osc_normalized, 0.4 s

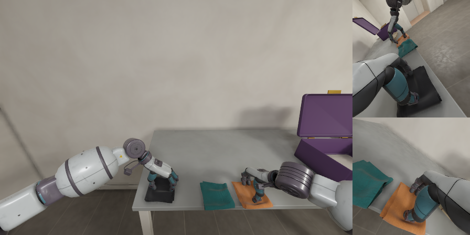R 653 -355 823, 3 0 -100, 100 0 3, 63, tips 22 17 153, 30 101 154, 5 101 154. L 672 67 822, 1 -1 -100, 0 100 -1, 64, tips 21 -16 153, 30 -100 154, 6 -101 154. Base. Head 0 24. Camera 238 0 1389, 91 0 -41, 0 -100 0

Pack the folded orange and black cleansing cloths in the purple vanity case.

[-0.029, 0.000, -0.003, 0.000, 0.000, 0.000, -0.15, -0.001, -0.015, 0.000, -0.006, 0.004, -0.001, 0.005, 0.007, 0.004, -0.004, 0.157, 0.000, 0.000, 0.000, 0.000, -0.15, 0.000, 0.014, 0.000, -0.006, -0.002, 0.000, 0.001, -0.006, 0.006, 0.000, 0.000, 0.000, 0.000, 0.000]
